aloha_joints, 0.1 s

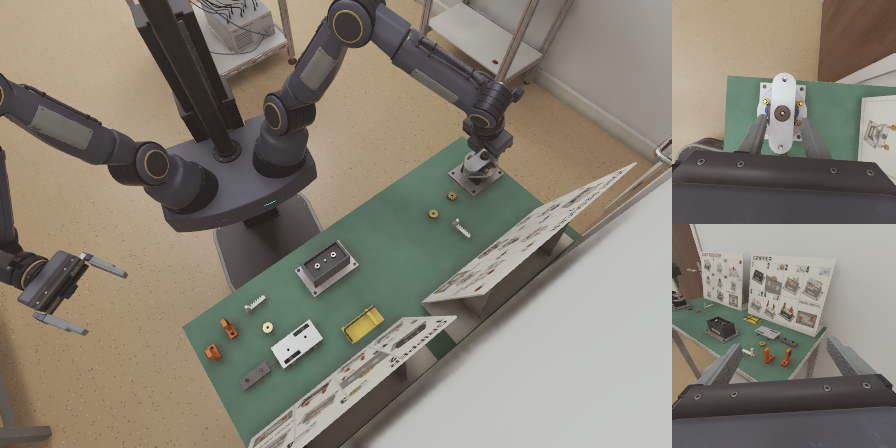R joints 36 4 -13 116 68 79 40, 406 -313 213, 68 71 -20, 73 -67 11, 110. L joints 18 20 -26 80 -29 59 -108, 379 613 126, -7 37 -93, 98 20 0, 43. Torso joints 472. Base. Camera 777 53 890, -43 15 -89, 41 91 -4
[0.320, 0.353, -0.449, 1.394, -0.510, 1.035, -1.892, 0.39, 0.637, 0.071, -0.225, 2.025, 1.192, 1.372, 0.706, 1.00, 0.472, 0.000, 0.000, 0.000]

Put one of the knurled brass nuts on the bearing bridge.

[0.324, 0.334, -0.412, 1.408, -0.490, 1.050, -1.997, 0.37, 0.637, 0.072, -0.225, 2.025, 1.191, 1.372, 0.706, 1.00, 0.472, 0.000, 0.000, 0.000]
